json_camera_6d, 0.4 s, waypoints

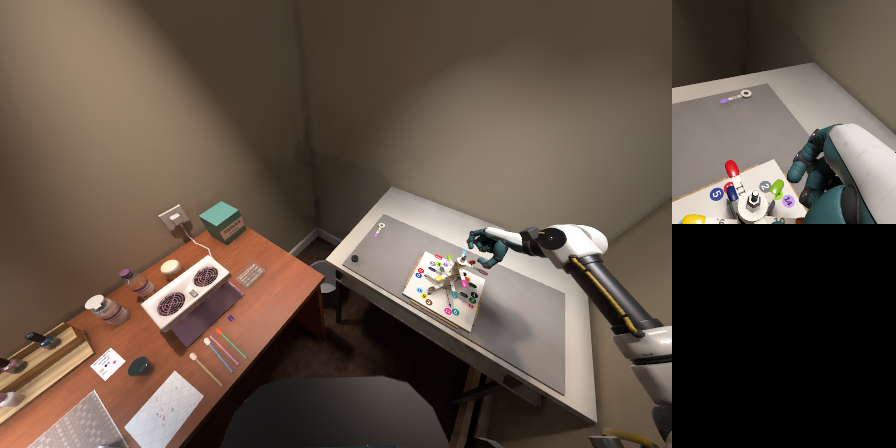R 404 93 661, -41 67 61, -9 -70 70, 21, tips 17 22 106, 17 72 108, 6 44 74, -10 41 64, -21 39 59. Base. Camera 1516, 0 -70 -71
{"arm": {"position": [0.404, 0.093, 0.661], "rotation": [-0.905, -0.234, -0.355, -0.094, -0.703, 0.705], "gripper": 0.021, "thumb": [0.017, 0.022, 0.106], "index": [0.017, 0.072, 0.108], "middle": [0.006, 0.044, 0.074], "ring": [-0.010, 0.041, 0.064], "little": [-0.021, 0.039, 0.059]}, "base": [0.000, 0.000, 0.000]}

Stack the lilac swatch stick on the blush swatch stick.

{"arm": {"position": [0.410, 0.084, 0.651], "rotation": [-0.905, -0.234, -0.356, -0.095, -0.705, 0.703], "gripper": 0.021, "thumb": [0.016, 0.022, 0.107], "index": [0.017, 0.072, 0.107], "middle": [0.006, 0.044, 0.074], "ring": [-0.010, 0.040, 0.066], "little": [-0.021, 0.039, 0.059]}, "base": [0.000, 0.000, 0.000]}
